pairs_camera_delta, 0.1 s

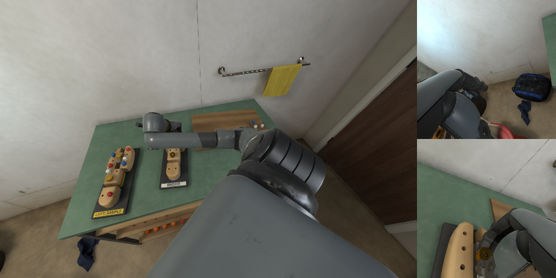R -183 -14 732, 0 64 77, 35 -72 60, 17, tips 16 29 123, 25 63 124, 6 62 125, -14 43 57. L -559 331 78, 0 64 77, 79 47 -39, 96, tips 17 13 122, 29 -106 123, 6 -107 125, -18 -107 121. Base. Head -52 50. Camera 628, 0 -64 -77

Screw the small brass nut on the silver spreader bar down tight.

R: position x=+1 y=+0 z=-1 rotation rx=+0.0 ry=-1.0 rz=-1.2 grip=-15 thumb thumb_x=+0 thumb_y=+4 thumb_z=-1 index index_x=+0 index_y=-2 index_z=-1 middle middle_x=+0 middle_y=-2 middle_z=-1 ring ring_x=+0 ring_y=+0 ring_z=+0 | L: position x=+0 y=+0 z=+0
